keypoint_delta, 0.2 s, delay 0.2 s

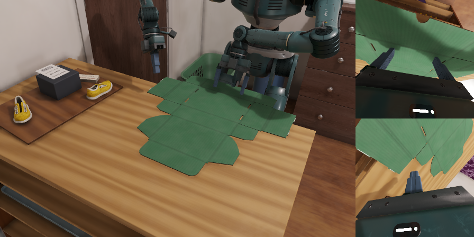R -77 553 1062, 13 84 -52, 48 -51 -71, 0. L 207 620 1045, -23 89 -40, 87 1 -49, 101. Base. Camera 653, 1 59 80, 100 -1 0

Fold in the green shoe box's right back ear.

R444510466572490519559484507 L497524507500499500500499500
